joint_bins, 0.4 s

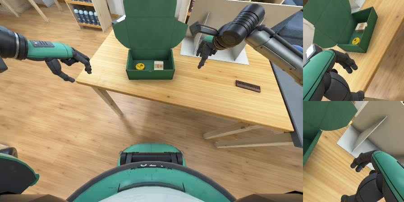R joints 64 57 -50 119 41 -86 62, 550 -224 125, 1 0 -100, 98 -21 1, 62, tips 15 9 125, 24 86 125, 6 85 125, -10 40 66, -21 39 59. L joints 20 43 17 132 73 -98 -15, 425 262 170, 1 0 -100, -71 71 -1, 47, tips 14 -16 124, 24 -78 125, 7 -77 125, -10 -40 66, -21 -39 59. Torso joints 159. Base. Head 0 50. Camera 173 0 458, 44 0 -90, 0 -100 0

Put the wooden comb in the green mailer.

103 184 149 135 151 159 128 165 128 129 128 128 128 128 128 128 128 128 128 128 127 128 128 128 128 128 128 128 128 128 124 128 128 128 128 128 128 128 128 128 128 128 128 128 128 128 128 128 128 128 128 128
